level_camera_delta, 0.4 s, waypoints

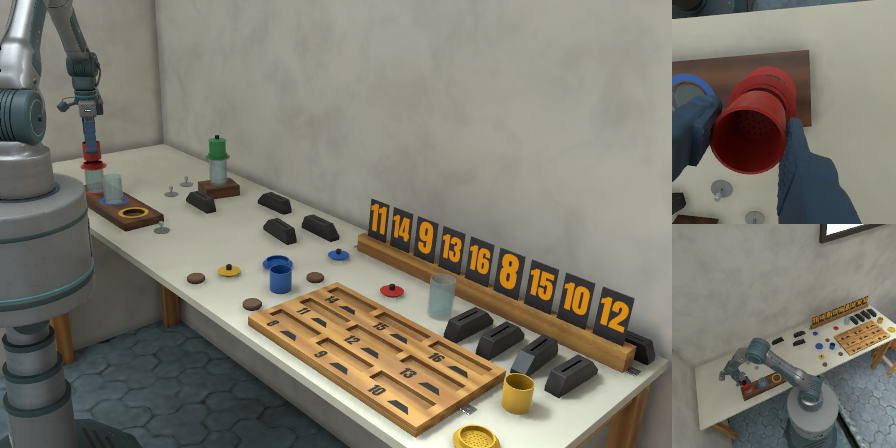R -736 582 2033, 0 100 0, -36 0 93, 52. Base. Camera 740, 1 37 93, 100 -3 0

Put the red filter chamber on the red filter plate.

R500517502500500500496 B500500500
